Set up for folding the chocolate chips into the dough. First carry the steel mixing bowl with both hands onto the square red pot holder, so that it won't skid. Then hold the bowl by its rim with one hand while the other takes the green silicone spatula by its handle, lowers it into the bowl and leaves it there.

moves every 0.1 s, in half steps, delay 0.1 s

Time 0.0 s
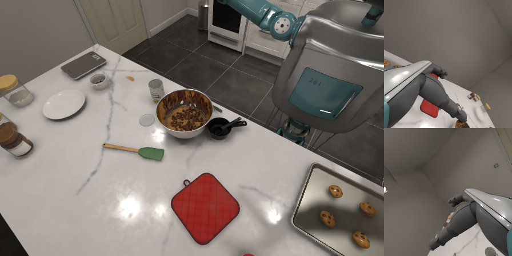C554 R494544410439518423421486560096t515488623i521606624m504606625e533581490 L584551308414519548546488588096t515512623i521394624m504394625e661608296

hold
R500504500501500498500t500506501i500494501m500494500 L493506504494502500500t500494501i500506501m500506500
R498510501501502496500t500511501i500489501m500488500 L482514511485506502500t500489501i500511501m500512500
R496520501502504494500t500511501i500488501m500488500 L466524523472510504500t500489501i500512501m500512500
R494528500502504492500t500512500i500488500m500488500 L453534532459516505500t500488500i500512500m500512500
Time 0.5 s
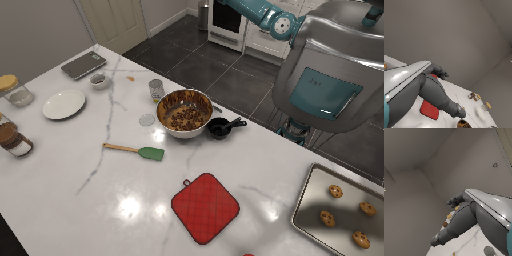C554 R494546410438520424421487560087t515496624i521597626m504598625e533581490 L582554309415522548548495587087t515504624i521403626m504402625e661609296

R491536502503506490500t500512500i500489500m500488500 L443542538451518504500t500488500i500511500m500512500
R489544503504506487500t500512500i500489500m500488500 L440546541448520506500t500488500i500511500m500512500
R487552502504508485500t500513500i500489500m500488500 L440546543448520508500t500487500i500511500m500512500
R485558502505510483500t500505500i500498500m500499500 L440546543448520508500t500495500i500502500m500501500
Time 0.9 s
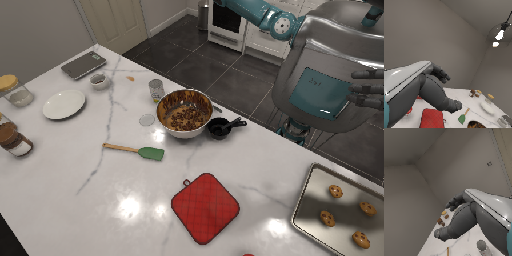C554 R492554410437526427423492563060t515509624i521584626m504584625e531583489 L570563318421537549559527576059t515491624i521416626m504416625e657616298

R485562502506510481500t501518498i500490499m500495499 L440546543448520506500t501482498i500510499m500505499
R484562504506510481500t500501500i500496500m500496500 L440546543448520506500t500499500i500504500m500504500
R484562504506510481500t500502500i500497500m500498500 L440546543448520508500t500498500i500503500m500502500
R484562504506510481500t501513497i500489498m500492499 L439546545448520508500t501487497i500511498m500508499
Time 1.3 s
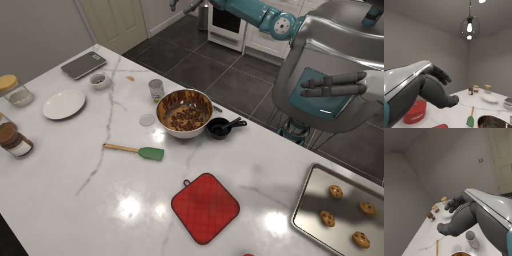C554 R489568411436538433427499569042t516520624i521575625m504578625e529587487 L557573327426551543567555550041t516480624i521425625m504422625e653620301

R484562504506510481500t500499500i500501500m500499500 L441546545448520506500t500502500i500499500m500501500
R484562504506510481500i500502500m500499500 L441546545446520505500i500498500m500501500e477486508
R484562504506510481500 L441546545446520507500e483468501
R484562504506510481500 L441546543448520508500e480464503
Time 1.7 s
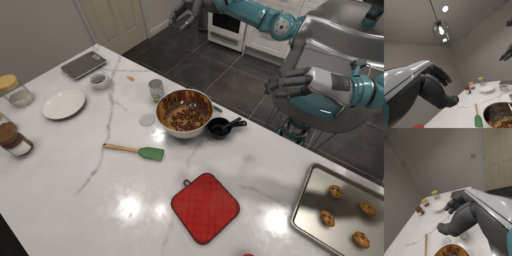C554 R485582412437549439433506574040t515520624i521575625m504576625e527590486 L544584336429563531569571515041t516480624i521425625m504424625e647619304

R484564504506510481500 L441546543448520506500e469472512
R484562504506510481500t500499500 L441548545448520506500e461476520
R482562503506510481500 L441548545446520507500
R484562504507510483500 L441548545446520507500
